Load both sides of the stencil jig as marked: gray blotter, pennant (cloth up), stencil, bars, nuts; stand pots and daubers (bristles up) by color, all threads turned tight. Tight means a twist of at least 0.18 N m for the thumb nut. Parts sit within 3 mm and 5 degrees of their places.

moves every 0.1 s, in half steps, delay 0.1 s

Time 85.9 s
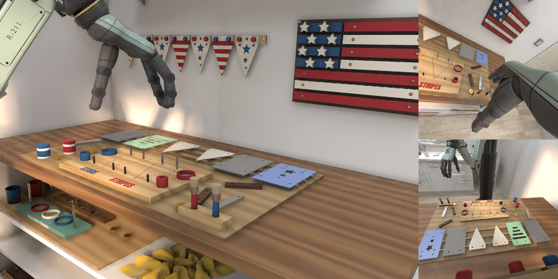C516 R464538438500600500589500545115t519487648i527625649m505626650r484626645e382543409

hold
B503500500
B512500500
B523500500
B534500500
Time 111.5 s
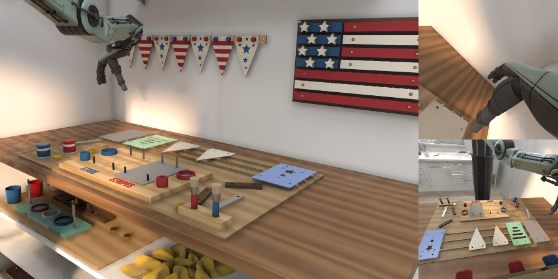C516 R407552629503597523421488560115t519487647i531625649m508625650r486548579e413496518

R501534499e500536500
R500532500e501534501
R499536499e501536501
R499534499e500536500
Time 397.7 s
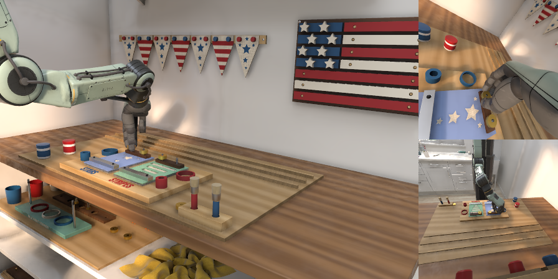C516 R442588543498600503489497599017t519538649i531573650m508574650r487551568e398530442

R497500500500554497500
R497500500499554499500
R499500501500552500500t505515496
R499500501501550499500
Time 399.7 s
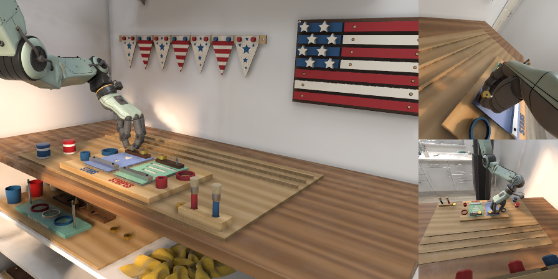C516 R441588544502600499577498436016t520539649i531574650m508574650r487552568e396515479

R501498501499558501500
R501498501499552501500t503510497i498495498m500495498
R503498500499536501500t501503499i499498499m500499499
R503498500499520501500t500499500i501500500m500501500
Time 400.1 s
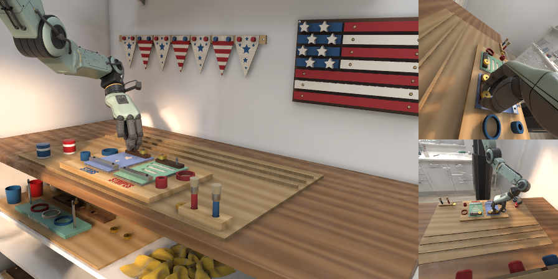C516 R441588544502600498545498411017t520538649i531574650m508574650r487552568e402504492

Ri501501500
R500498500i500501500m500501500
R500498500t500499500i499502500m500501500
Rt500497500i500504500m500503500
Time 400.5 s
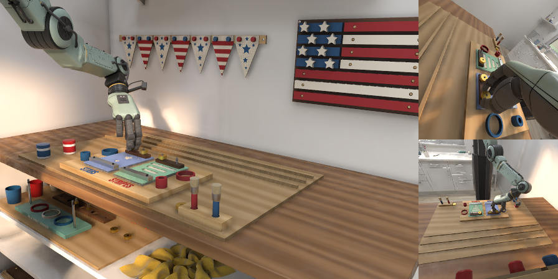C516 R441588544501600498540498409021t520536649i531576650m508576650r487552568e403502493

Rt500494500i500506500m500506500r500498504
Rt500496500i500503500r500497507
Ri499501500m500502500r500497508
R500500500500488500500m500499500r500499507
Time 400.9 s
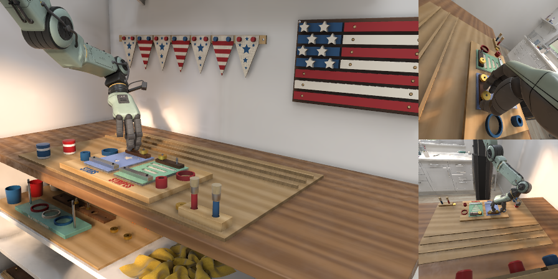C516 R442588544501600498541498409031t520531649i531581650m508582650r487549574e403502493

R500500500500466500500
R499500499499450499500t500501500r500500503
R497498497499444499500
R499498499500438500500
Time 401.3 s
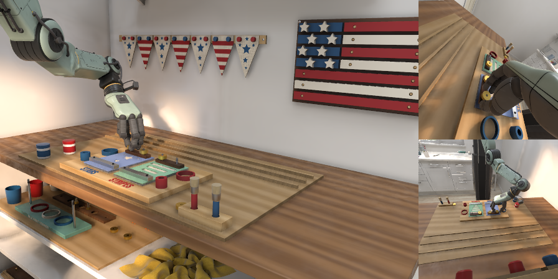C516 R442588544502600497568497427029t520532649i531580650m508580650r487548579e398512483

R499500499501432499500
R500502497501428499500
R500502497501422499500
R499502499501416499500
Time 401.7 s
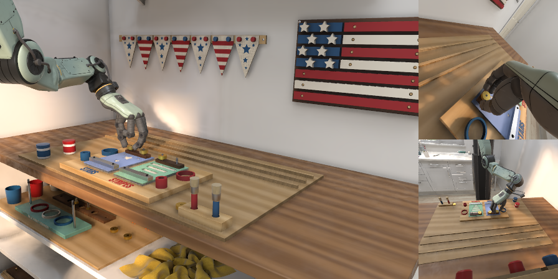C516 R442588544503600499596497474029t520532649i531580650m508580650r487548580e392524464

R500502497500418500500
R500500497500426500500
R501500499503430500500
R500502500503434500500
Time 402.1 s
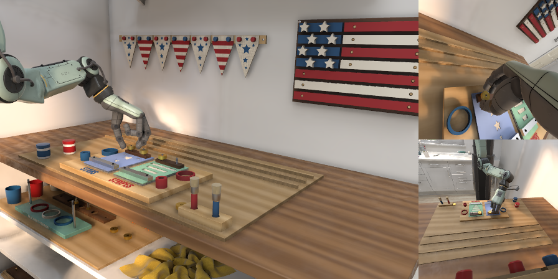C516 R441588543503600500595497532029t520532649i531580650m508580650r487548580e390530446

R500502500501438501500
R501502499501442501500
R501500499503446500500
R501502499501448501500
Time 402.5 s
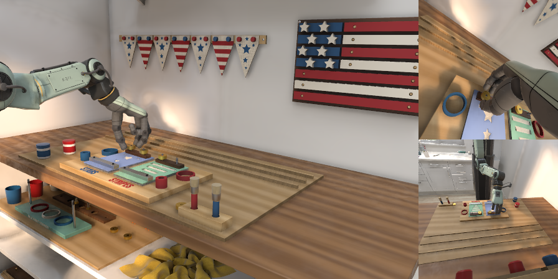C516 R441588543503600501572497570029t520532649i531580650m508580650r487548580e390532438

R501502501501448501500
R500502500501448501500
R501500499501450501500
R503498500501450501500
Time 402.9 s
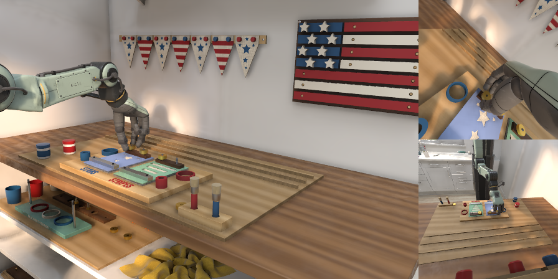C516 R441588543502600503539497592029t520532649i531580650m508580650r487548580e392532436

R503500500500448500500
R501502499499446501500
R503500500499446501500
R503500500500442500500
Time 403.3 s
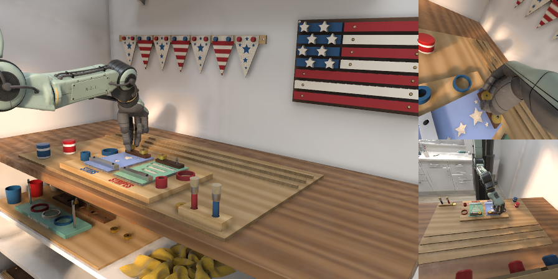C516 R442588543500600503500497600029t520532649i531580650m508580650r487548580e397531441

R500500500500438500500
R500500500499434501500
R503500500499428501500
R503500500499424501500
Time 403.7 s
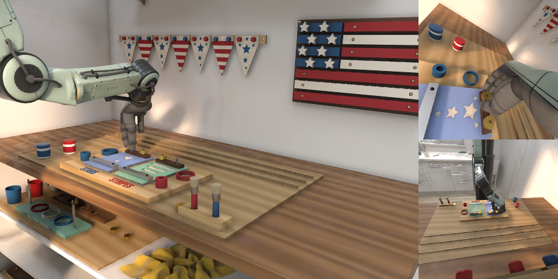C516 R442588543499600503451497587029t520532649i531580650m508580650r487548580e407526451

R501500501499424501500
R501498501499424501500
R501498501497426500500t500501499
R500498500497434500500t500505499i500497500m500497500
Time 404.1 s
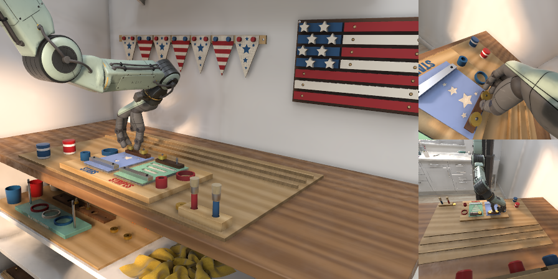C516 R442588543498600502412497547029t520533649i531580650m508580650r487548580e420516467

R500500500497444500500t500505500i500496500m500495500
R500500500499452499500i500496500
R499500501500454500500t499498500i500496500m500495500
R500500500499460501500t499498500i500496500m500500501
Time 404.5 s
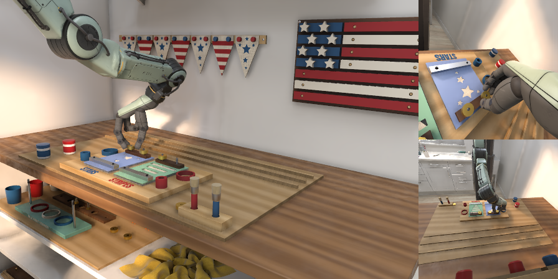C516 R442588543497600501400497509021t520535649i531576650m508575650r487548580e426504480

R500500500497478500500i500495500m500501500
R500500500499498499500t500505499i500499499m500498499
R501500499500522500500t501510498i499497499m500495498r500500497
R501498499500540500500t501512497i499496498m500494498r500500496
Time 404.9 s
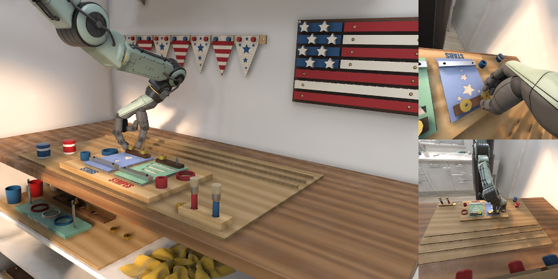C516 R442588543497600500400497507020t519536649i531575650m508574650r487548579e427502481

R500498497500548500500t501510497
R499500499501550499500t502511497i499494498m499494498r500500497
R499500499501558499500t502512496i499494498m499493497r500500497
R499498499500566500500t502514496i499493498r500500497
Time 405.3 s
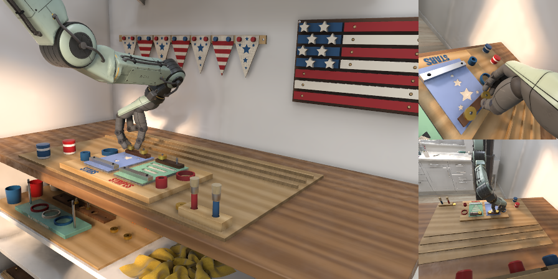C516 R442588543498600501410498544018t519537648i531574649m508574649r487548574e420515468

R499498499500572500500r500501497
R499500499501576499500r500501497
R499500499501580499500r500501497
R499498499501576499500
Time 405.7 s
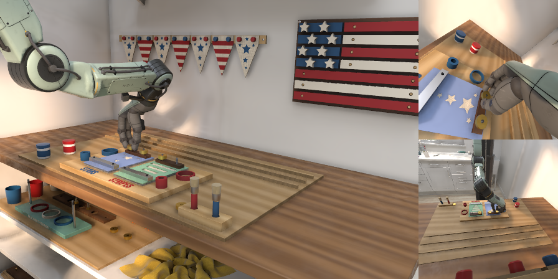C516 R442588543498600502449498586018t519537648i531574649m508574649r487549570e409526452

R499498499501570499500r500501498
R499500499501566499500
R497498500501562499500
R497498500501558499500r499501499
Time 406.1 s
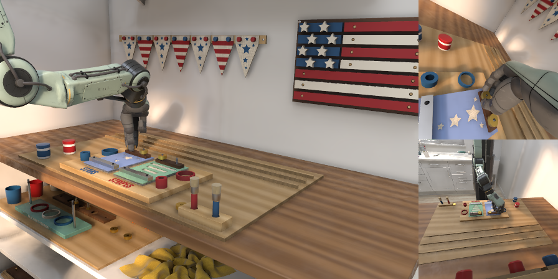C516 R442588543500600502497498600018t519537648i531574649m508574649r487550568e398531442

R497500500501554499500
R497498500500552497500
R499498501500552497500
R499500501499552499500
